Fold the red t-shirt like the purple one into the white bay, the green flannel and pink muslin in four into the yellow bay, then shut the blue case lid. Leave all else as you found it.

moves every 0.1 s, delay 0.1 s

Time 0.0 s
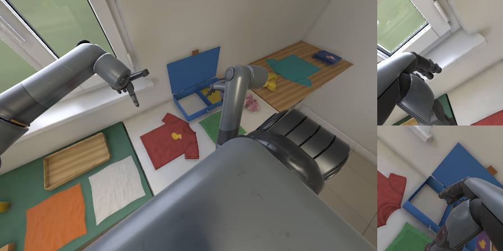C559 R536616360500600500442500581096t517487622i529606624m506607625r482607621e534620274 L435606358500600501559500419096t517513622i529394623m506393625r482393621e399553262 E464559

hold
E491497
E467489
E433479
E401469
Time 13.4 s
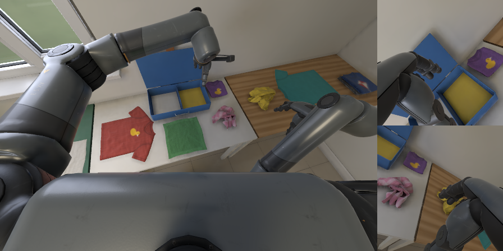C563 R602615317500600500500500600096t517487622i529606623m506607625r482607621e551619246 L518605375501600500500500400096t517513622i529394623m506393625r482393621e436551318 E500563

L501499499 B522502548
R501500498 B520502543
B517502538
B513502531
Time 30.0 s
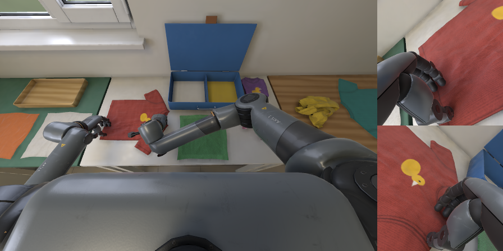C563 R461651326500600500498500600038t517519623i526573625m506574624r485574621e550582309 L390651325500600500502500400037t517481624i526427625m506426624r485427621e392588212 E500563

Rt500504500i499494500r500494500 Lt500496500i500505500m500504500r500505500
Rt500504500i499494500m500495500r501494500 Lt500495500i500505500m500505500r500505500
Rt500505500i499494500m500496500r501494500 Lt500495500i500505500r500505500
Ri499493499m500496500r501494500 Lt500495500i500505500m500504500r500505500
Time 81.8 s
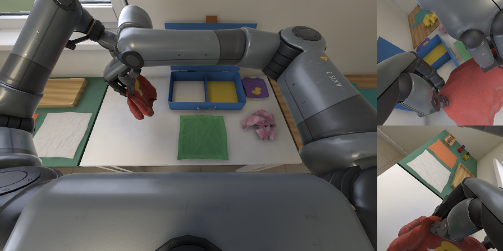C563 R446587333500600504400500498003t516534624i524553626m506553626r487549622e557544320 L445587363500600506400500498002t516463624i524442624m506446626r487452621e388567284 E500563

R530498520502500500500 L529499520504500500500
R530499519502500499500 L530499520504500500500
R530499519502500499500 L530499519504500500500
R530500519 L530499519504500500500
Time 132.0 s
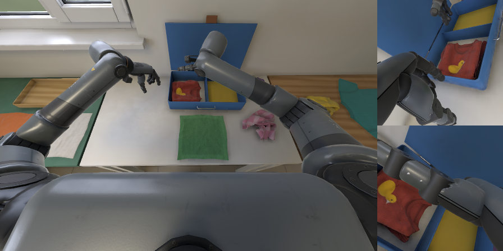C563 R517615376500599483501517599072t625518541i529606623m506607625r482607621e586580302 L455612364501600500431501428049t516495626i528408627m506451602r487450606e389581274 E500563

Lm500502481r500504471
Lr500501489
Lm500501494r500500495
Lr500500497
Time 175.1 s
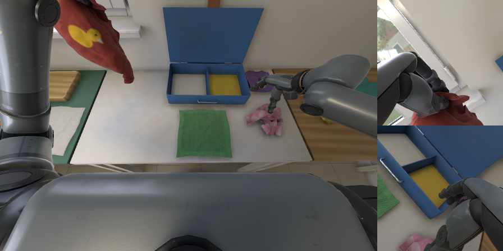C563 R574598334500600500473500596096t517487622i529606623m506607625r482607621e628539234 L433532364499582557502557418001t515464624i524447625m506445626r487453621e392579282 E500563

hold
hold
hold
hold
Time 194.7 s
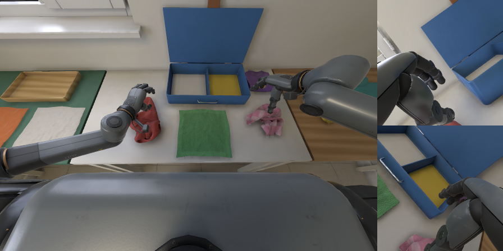C563 R574598334500600500473500596096t517487622i529606623m506607625r482607621e628539234 L456613344518581556484559421045t517484624i526422625m506422625r485422621e374562251 E500563

L471504489487505505500e498444495
L468502489487503505500e503444495
L467500488487500504500
L466496488487498504500
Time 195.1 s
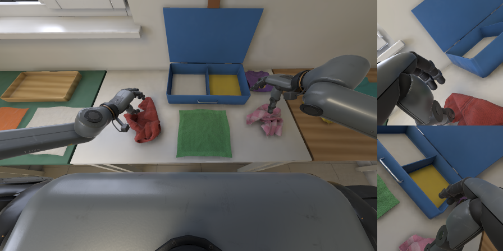C563 R573598334500600500473500596096t517487622i529606623m506607625r482607621e628539234 L442615339515591538476541412045t517484624i526422625m506422625r485422621e373537249 E500563

L467494487488497504500
L468492487489496504500
L469490486489495503500
L470488487490494503500
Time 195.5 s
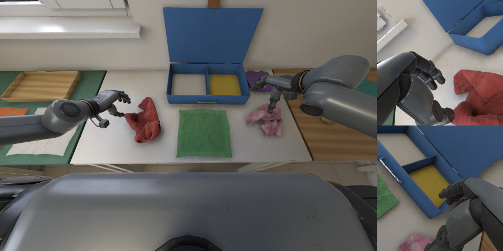C563 R573598334500600500473500596096t517487622i529606623m506607625r482607621e628539234 L428613333509597522479523405045t517484624i526422625m506422625r485422621e379517245 E500563

L472488487491493503500
L475488488492493503500
L477487489493493502500
L480487489494493502500
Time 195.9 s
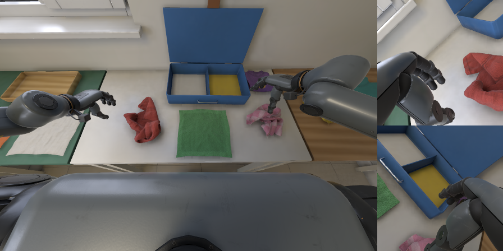C563 R573598334500600500473500596096t517487622i529606623m506607625r482607621e628539234 L416608327503600509488510401045t517484624i526422625m506423625r485422621e387503239 E500563

L483489490495493501500
L486490491496494501500
L488491493496495501500
L491493494497496501500
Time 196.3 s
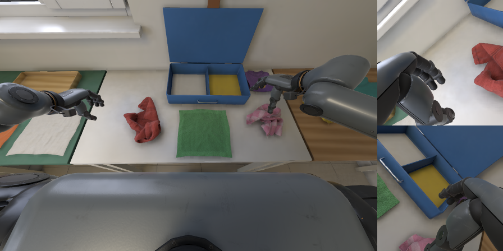C563 R573598334500600500473500596096t517487622i529606623m506607625r482607621e628539234 L408603322501600503498503400045t517484624i526422625m506422625r485422621e394496234 E500563

L494495496498497501500
L496497498
hold
hold
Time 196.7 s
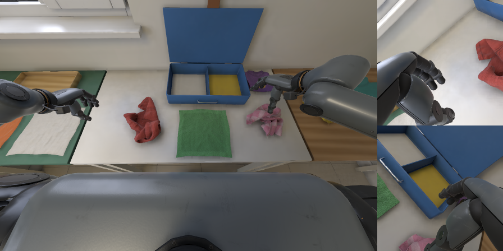C563 R573598334500600500473500596096t517487622i529606623m506607625r482607621e628539234 L406601321500600500502500400045t517484624i526422625m506422625r485422621e398492233 E500563

hold
R500497500e500495500 L500497500
R500490500e500488500 L500490500e500491500
R500482500e500483500 L500482499e500483499
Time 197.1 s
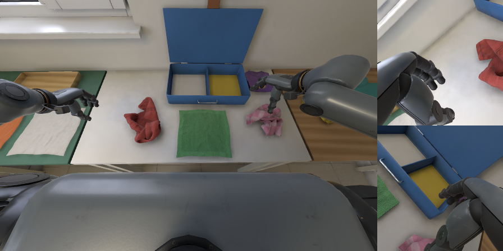C563 R573598334500600500473500596096t517487622i529606623m506607625r482607621e628540234 L406601321500600500502500400045t517484624i526422625m506422625r485422621e398493233 E500563

R500477500e500480500 L500477499e501479498
R500476500e500479500 L500476500e501478498
R500479500e500479500 L500479500e500479500
R500485500e500479500 L500485500e497482504
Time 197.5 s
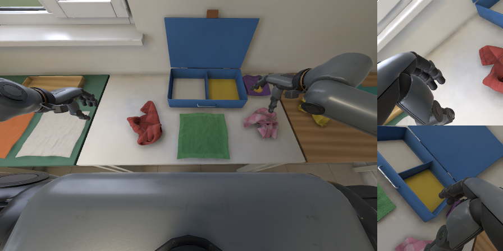C563 R573597334500600500473500596096t517487622i529606623m506607625r482607621e628540234 L406599321500600500502500400045t517484624i526422625m506422625r485422621e398493232 E500563

R500493500
L500499501
hold
L500499500
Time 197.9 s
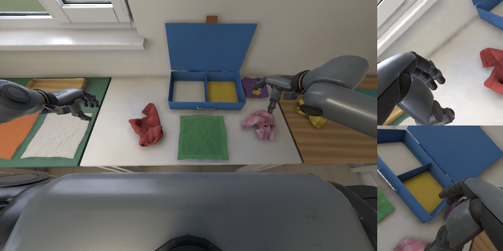C563 R574598334500600500473500596096t517487622i529606623m506607625r482607621e628539234 L406601321500600500502500400045t517484624i526422625m506422625r485422621e398493233 E500563

hold
hold
L501500502
R500500500 L505500506501502500500
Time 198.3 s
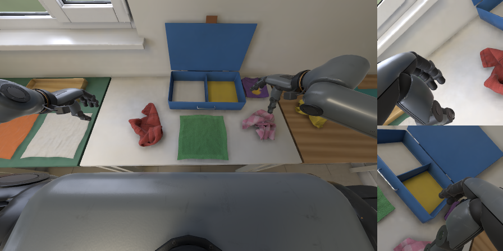C563 R573598334500600500473500596096t517487622i529606623m506607625r482607621e628539234 L406601321500600500502500400045t517484624i526422625m506422625r485422621e398492233 E500563

L510501511503505500500
L516501517505507499500
L520501522507509499500
L524501526508510500500e482518514
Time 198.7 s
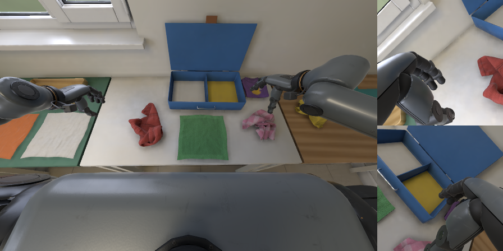C563 R573598334500600500473500596096t517487622i529606623m506607625r482607621e628539234 L411601327501600506493506400045t517484624i526422625m506422625r485422621e394495236 E500563

L527499530510509500500e480522516
L528498532511508499500e477528517
L527495534512507499500e476534516
L523494534512505500500e477540514
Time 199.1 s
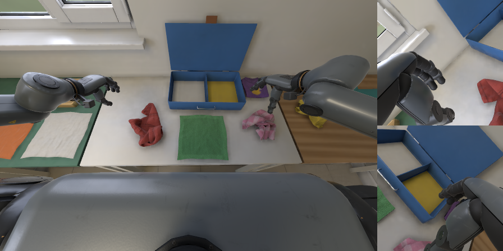C563 R573598334500600500473500596096t517487622i529606623m506607625r482607621e628539234 L423600341503598520480520404045t517484624i526422625m506423625r485422621e386504243 E500563

L517492534512502501500e478545512
L510491532511498501500
L501492527509495501500e483552504
L490495522506493501500e488553500
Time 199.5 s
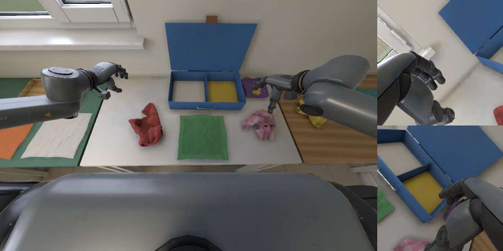C563 R573598334500600500473500596096t517487622i529606623m506607625r482607621e628539234 L429597355502594535479535409045t517484624i526422625m506423625r485422621e376523248 E500563

L480499516502491502500e490553493
L471504509498490502500e494555489
L465509501495490502500e499555484
L462514492492491501500e503550480
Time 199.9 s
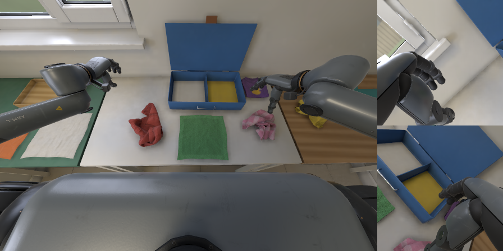C563 R573598334500600500473500596096t517487622i529606623m506607625r482607621e628539234 L419597361495593535491535407045t517484624i526422625m506423625r485422621e372546245 E500563

L461518484490493500500e507545477
L462521478488494500500e510542477
L465522474488496499500e512536477
L469521472489498498500e513530478
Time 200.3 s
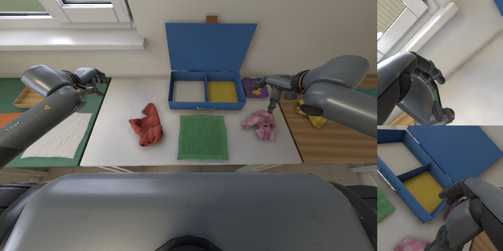C563 R574598334500600500473500596096t517487622i529606623m506607625r482607621e628539234 L402606353493598519501519402045t517484624i526422625m506423625r485422621e375566236 E500563

L474520472490499497500e513525479
L479518473491500497500e512520482
L483514476492500497500e510515485
L487511481494500498500e508511489
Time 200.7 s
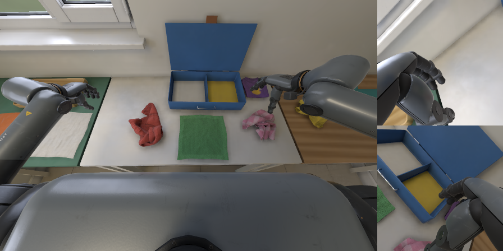C563 R574598334500600500473500596096t517487622i529606623m506607625r482607621e628539234 L391614340498600505502505400045t517484624i526422625m506423625r485422621e381578226 E500563

L492507487496501499500e506507492
L496504493
hold
hold
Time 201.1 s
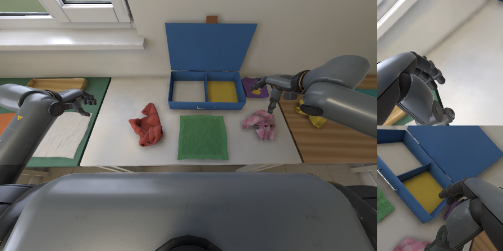C563 R573598334500600500473500596096t517487622i529606623m506607625r482607621e628539234 L388617335500600500501500400045t517484624i526422625m506423625r485422621e384581222 E500563

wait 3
R501500500500501500500
R503501501500502501500
R506501503500504502500e501508497
R508502504499507503500e501512498
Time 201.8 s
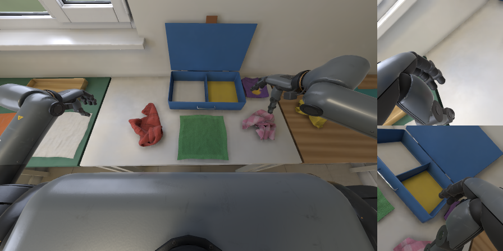C563 R574598334499600500474500597096t517487622i529606623m506607625r482607621e628539234 L388617335500600500502500400045t517484624i526422625m506423625r485422621e383581222 E500563

R510503505499509504500e501516498
R510505506499510505500e501520498
R509507507499511507500e499523498
R507509508498512508500e499529501
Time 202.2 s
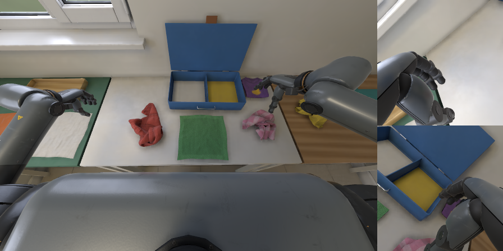C563 R578600336493600499486500599096t517487622i529606623m506607625r482607621e628546233 L388617335500600500502500400045t517484624i526422625m506423625r485422621e383581222 E500563

R503511509497512509500e498531504
R498515510497513510500e496534508
R491517512496512511500e494537512
R483518514495511512500e491539519
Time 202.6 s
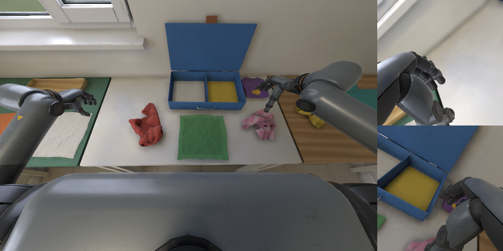C563 R579605340479598498505504600096t517487622i529606623m506607625r482607621e627559234 L388617335500600500502500400045t517484624i526422625m506423625r485422621e383581222 E500563

R473518516494509512500e488539525
R462518517493507512500e485539531
R452517517492505511500e482536536
R441514516492503510500e477533542
